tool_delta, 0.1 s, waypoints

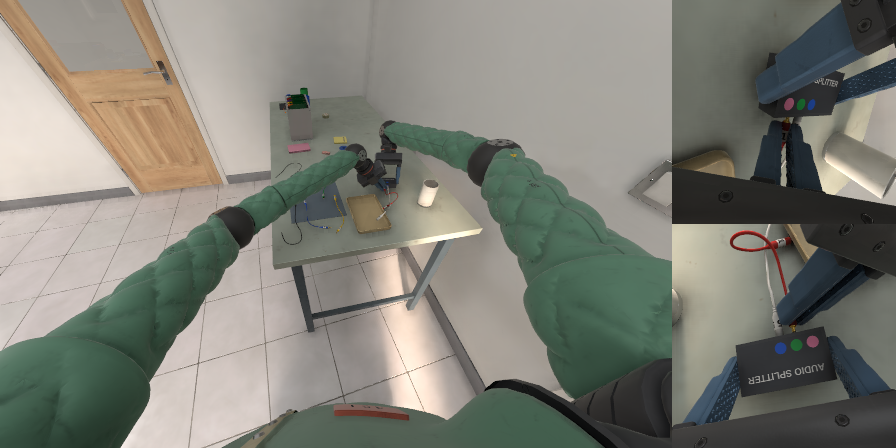R 224 584 824, -2 82 -57, -100 0 3, 80. L 202 583 781, 64 76 10, 77 -64 -2, 7. Camera 620, 0 72 69, 100 0 0

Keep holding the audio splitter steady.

R501500502500501501490 L506500501500501500493
